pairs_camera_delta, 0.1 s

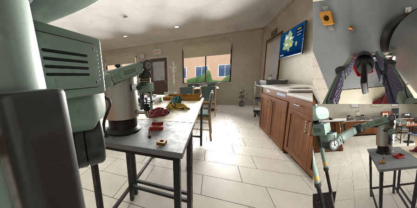R -58 18 878, 5 98 17, -88 -4 47, 49. Base. Camera 338, -5 -98 -18

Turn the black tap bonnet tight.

position x=+0 y=-1 z=+0 rotation rx=-1.3 ry=-27.0 rz=-4.9 | base forward=+0 left=+0 turn_left=+0.0
